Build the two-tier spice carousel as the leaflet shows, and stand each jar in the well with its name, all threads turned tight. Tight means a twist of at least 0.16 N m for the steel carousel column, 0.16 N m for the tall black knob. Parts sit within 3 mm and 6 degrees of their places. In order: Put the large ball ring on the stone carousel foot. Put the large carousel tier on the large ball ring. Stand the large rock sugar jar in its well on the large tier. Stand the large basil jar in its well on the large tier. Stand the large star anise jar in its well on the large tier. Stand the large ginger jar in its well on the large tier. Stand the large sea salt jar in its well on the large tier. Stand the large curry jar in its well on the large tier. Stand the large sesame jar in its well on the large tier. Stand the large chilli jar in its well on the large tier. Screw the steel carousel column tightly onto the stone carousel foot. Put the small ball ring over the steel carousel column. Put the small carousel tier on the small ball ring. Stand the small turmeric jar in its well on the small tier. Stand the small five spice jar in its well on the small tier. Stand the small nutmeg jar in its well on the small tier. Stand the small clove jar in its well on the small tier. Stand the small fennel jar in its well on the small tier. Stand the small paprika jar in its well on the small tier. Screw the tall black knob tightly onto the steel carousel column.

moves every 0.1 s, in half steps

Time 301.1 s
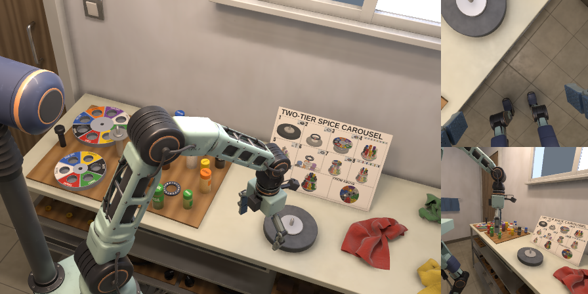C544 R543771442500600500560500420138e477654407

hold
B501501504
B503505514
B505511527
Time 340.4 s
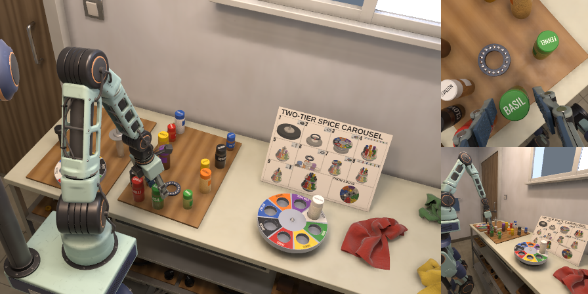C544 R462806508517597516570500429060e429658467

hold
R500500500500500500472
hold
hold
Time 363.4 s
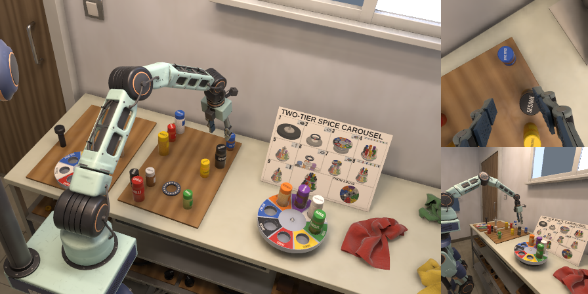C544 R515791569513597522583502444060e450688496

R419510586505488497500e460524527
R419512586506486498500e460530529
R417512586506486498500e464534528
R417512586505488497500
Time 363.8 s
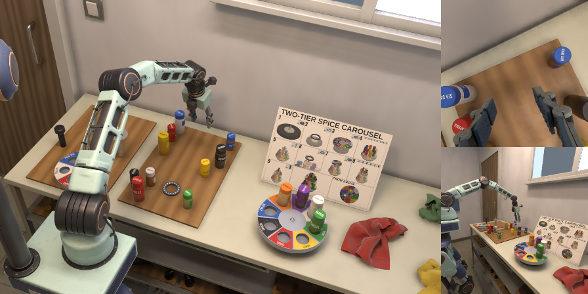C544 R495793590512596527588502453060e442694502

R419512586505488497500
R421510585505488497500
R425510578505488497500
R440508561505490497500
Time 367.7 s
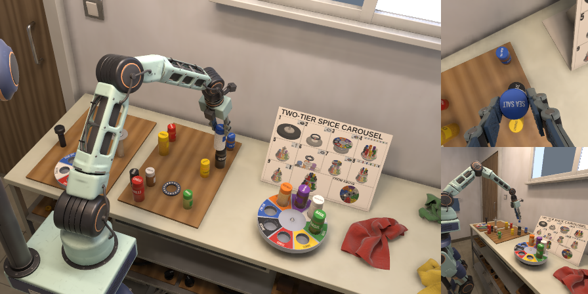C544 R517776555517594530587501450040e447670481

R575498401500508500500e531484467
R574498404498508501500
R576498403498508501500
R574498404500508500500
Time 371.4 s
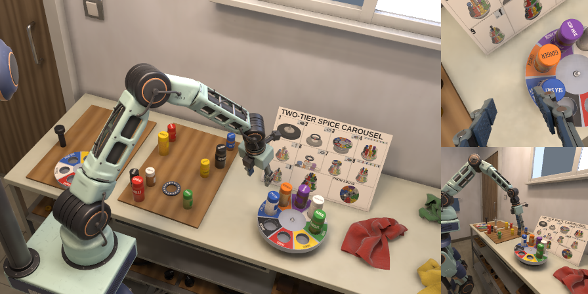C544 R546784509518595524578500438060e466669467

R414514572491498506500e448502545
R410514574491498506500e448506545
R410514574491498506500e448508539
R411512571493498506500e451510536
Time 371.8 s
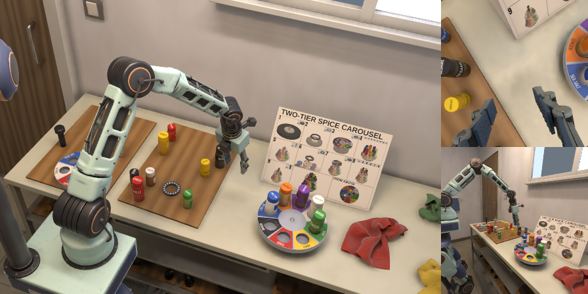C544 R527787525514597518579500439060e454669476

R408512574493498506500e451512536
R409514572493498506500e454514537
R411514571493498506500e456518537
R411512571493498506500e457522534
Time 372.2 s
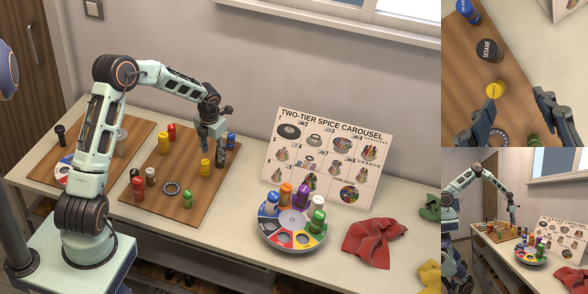C544 R506790541510599512580500440060e444672485

R407512572494498508500e457526534
R408512574494498508500
R412512573493498506500
R411514571493498506500
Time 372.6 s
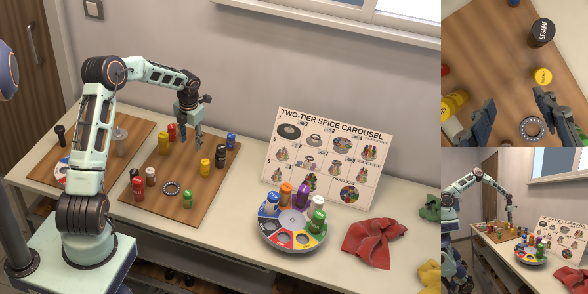C544 R486793557505600507581500441060e434679492

R411514571493498506500
R411512571493498506500
R411512571493498506500
R425510559495498505500
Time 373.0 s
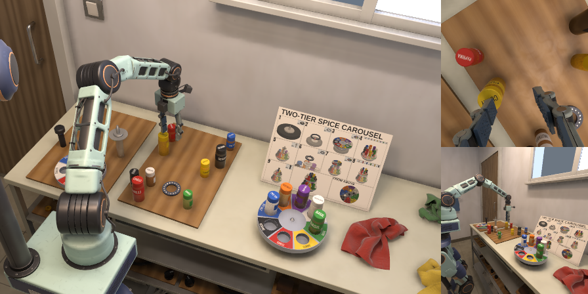C544 R467795572501600501582500442060e428688500

R443508544497498505500
R467506525
R489502511
hold
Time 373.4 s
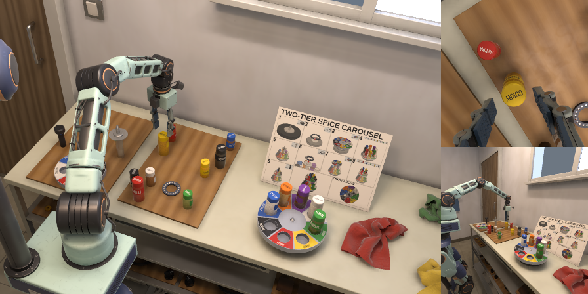C544 R461796577500600500582500443060e426694503

R500500500
hold
R501510502
R501528504
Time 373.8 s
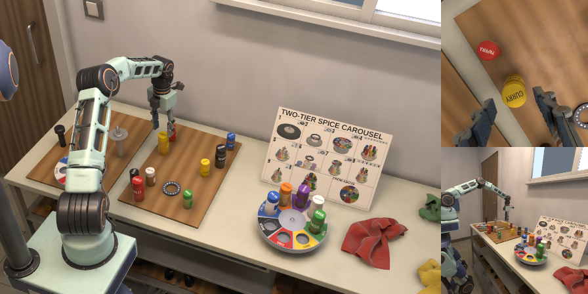C544 R461798577499600500582501443060e426694503

R501542504
R499546502
R499532502500500500500e496520509
R500516500e495512505
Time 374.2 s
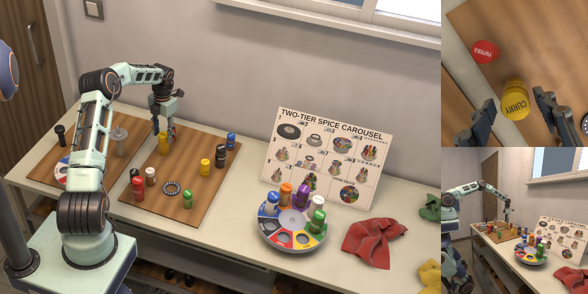C544 R461806577499600500582501442060e427699505

R500502500
hold
R499500498500500500472
R500500500
hold
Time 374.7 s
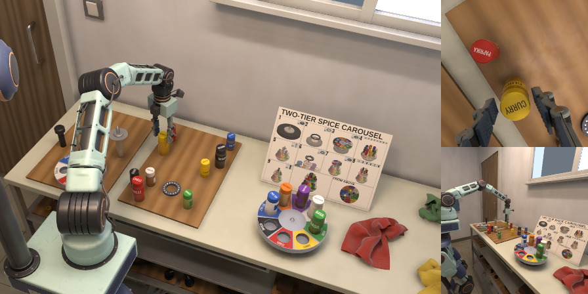C544 R460806577499600500582501443051e426699505

hold
hold
hold
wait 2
R508486483
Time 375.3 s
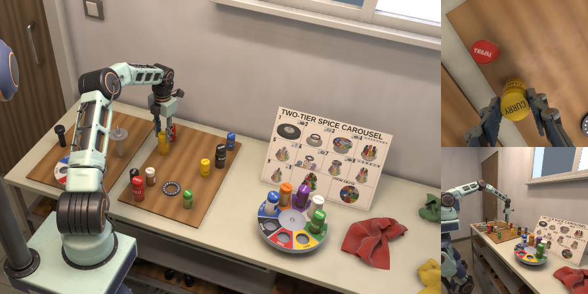C544 R461806577499600500582501443039e427699506

R519472464500502500500
R541468435500504500500
R558478406498506501500
R564486396498506501500
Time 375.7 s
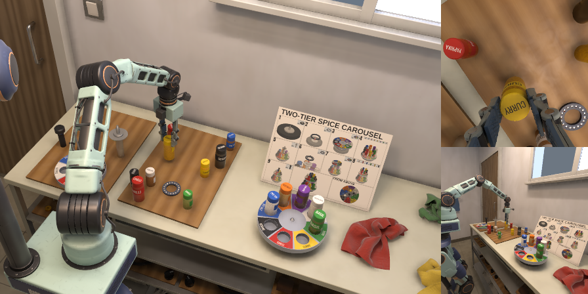C544 R469801564499600500580501440039e428688499

R566486391498506501500
R564484390498506501500e522450459
R564484392498506501500e523456461
R567486395498506499500
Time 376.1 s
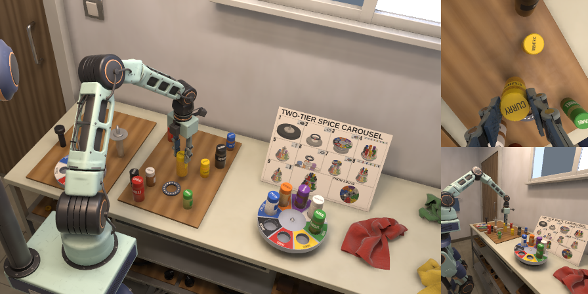C544 R483798540499600500578501437039e434676490

R570486397498506501500
R575486400498506501500
R580486404498506501500
R586486409498506501500
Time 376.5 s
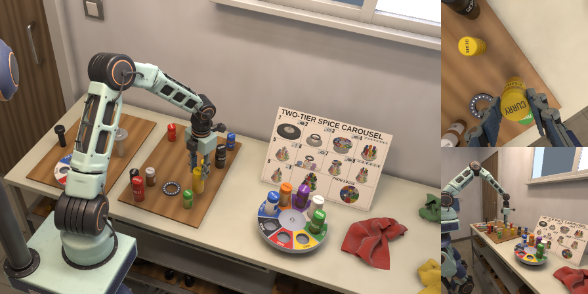C544 R500795518499600500575501433039e443670481

R590484412499506498500
R594486419499506498500e547502483
R598486424500506500500e553512488
R603486429498506501500
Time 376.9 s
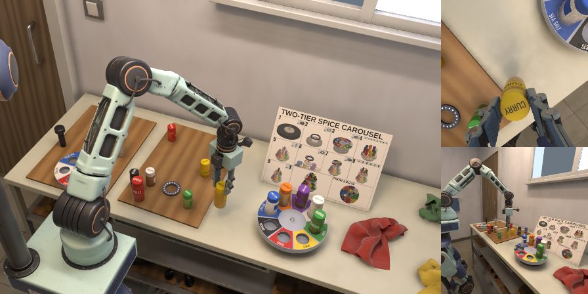C544 R521792500498600500571501430039e455670477

R608486432498506499500
R610484440499506498500
R614486445499506498500
R615486449499506498500
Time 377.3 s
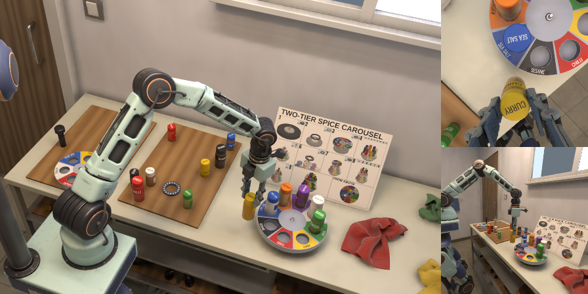C544 R545789487498600499568501427039e471676474

R614486453501506498500
R614486453501506498500e575554480
R614488453499506498500
R614490455499508498500
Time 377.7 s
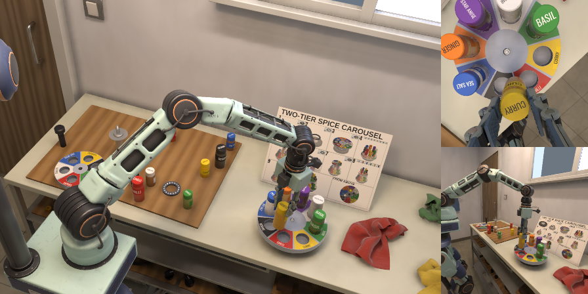C544 R571786476498600499565501424039e489689469

R609496457501506496500
R571516471
R534534487501502498500
R512524499
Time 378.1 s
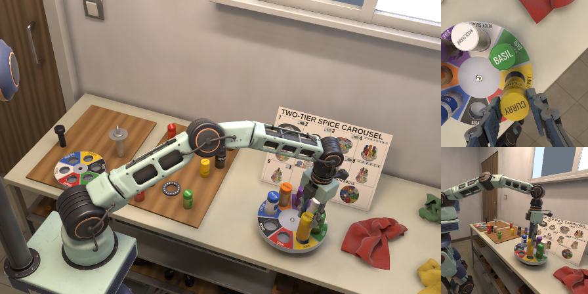C544 R587789469498600500562501422039e502703461

hold
R499498502
hold
hold
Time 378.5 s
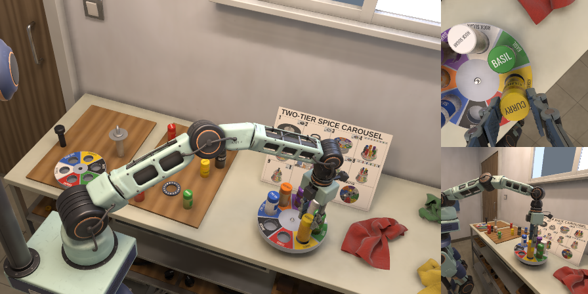C544 R587790470499600500562500422039e502704461

hold
R502514501
R502528501
R502532501
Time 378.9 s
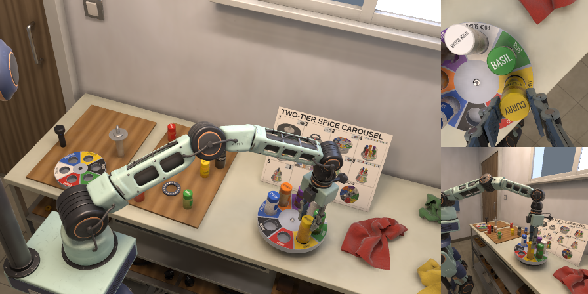C544 R588794470499600500562500422039e503706461

R500526500
R500516500
hold
hold
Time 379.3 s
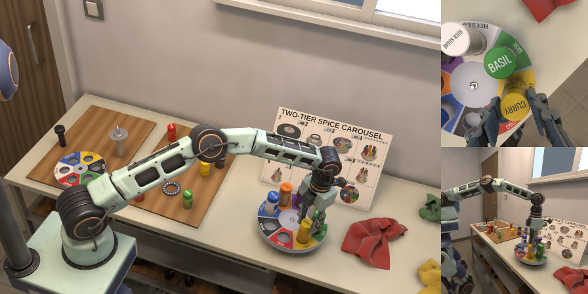C544 R588797470499600500562501422039e503707461

hold
R500502500500500500513
hold
hold
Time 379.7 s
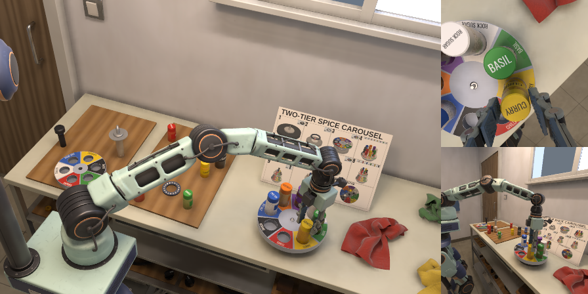C544 R588797470499600500562501422051e503707461

hold
hold
hold
R500484500
R498460501
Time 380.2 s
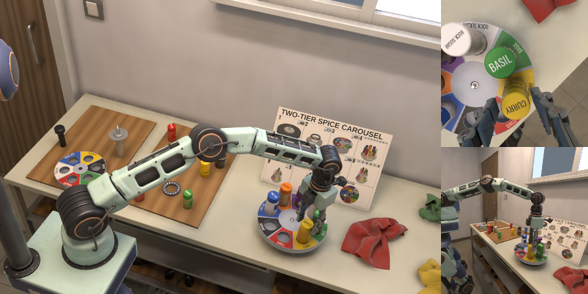C544 R588795470499600500562500422053e503707461

R488442516500500500507
R468436544500498500500
R450452569
R436482585e444464554
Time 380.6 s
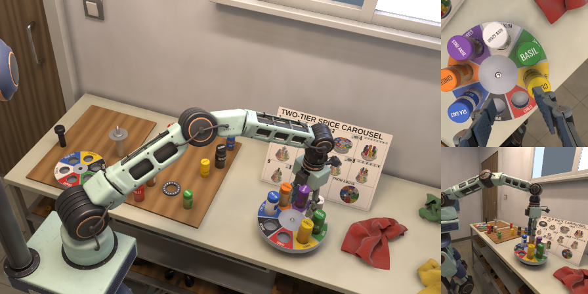C544 R579783481499600500563500422059e496697465

R431504593500498500500e443474559
R431510597
R429510598500498500500
R430512595
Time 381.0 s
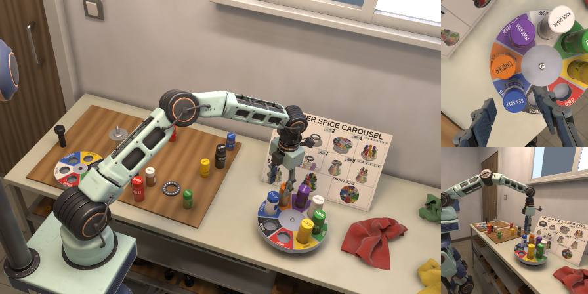C544 R564786502500600500564500423059e484692477

R432510595
R430510595501498502500
R428510596
R430510595500498500500
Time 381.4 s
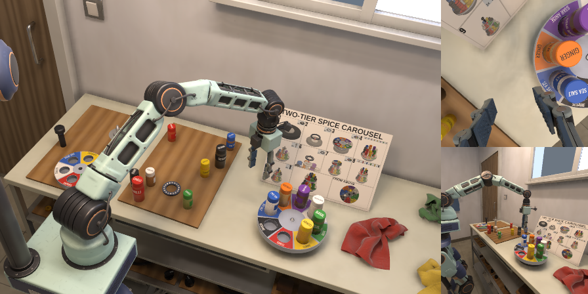C544 R548788523499600500565500424059e474691486

R430512595500498500500e457514540
R429512598
R430510595500498500500
R430510595
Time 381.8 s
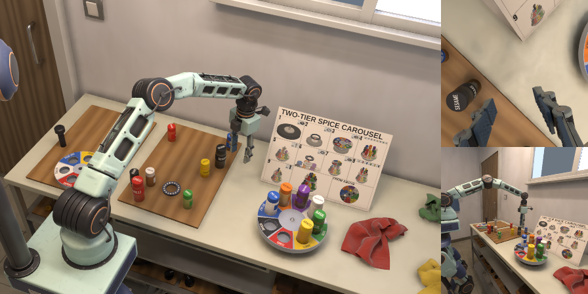C544 R532790544500600499566499425059e465695494

R430510595502498499500
R431510593502496501500
R445516574
R465528549
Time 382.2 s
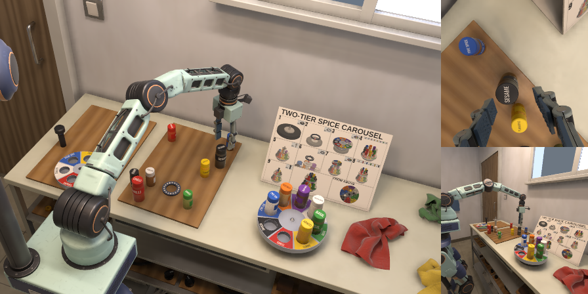C544 R520793560500600500567500426059e460702500

R483528523
R496512507
hold
R500498500500500500500
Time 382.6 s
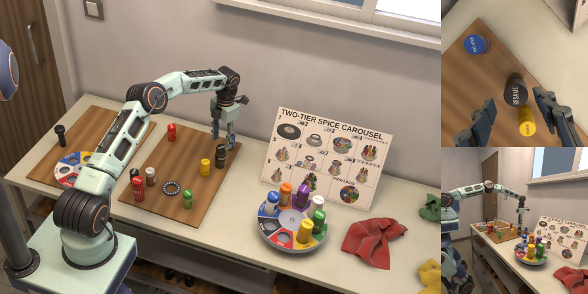C544 R518796563499600500567500426059e459705501

hold
hold
R502520499
R504540499
R502548499
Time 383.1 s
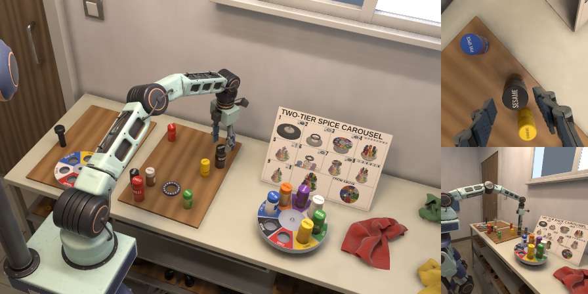C544 R518799563499600500567500426059e460707502

R500538500
R500522500
hold
hold
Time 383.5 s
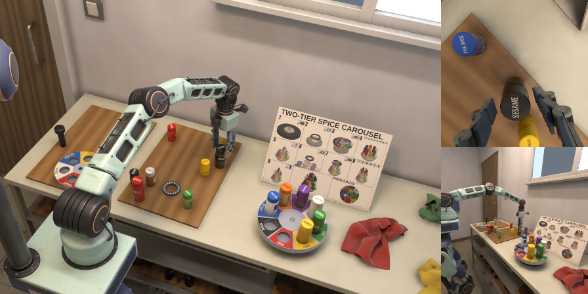C544 R518806563499600500567500426060e461709503

R500500500500500500473
R500500500
hold
hold
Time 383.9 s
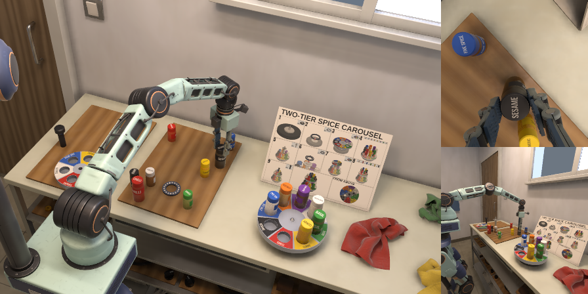C544 R518806563499600500567500426039e461709503

hold
hold
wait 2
R505480488e493484496
R513460472500502500500e491466490
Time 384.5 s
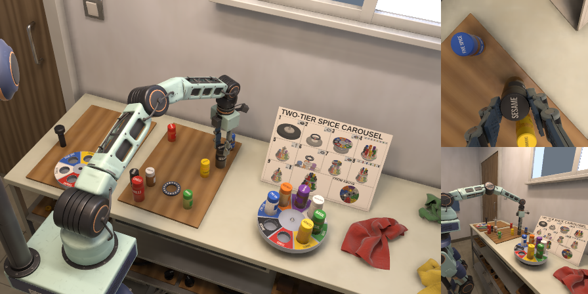C544 R519803562499600500567500426039e460708503

R529444445500504500500
R543444420500506500500
R552444406500506500500
R550446406498506501500
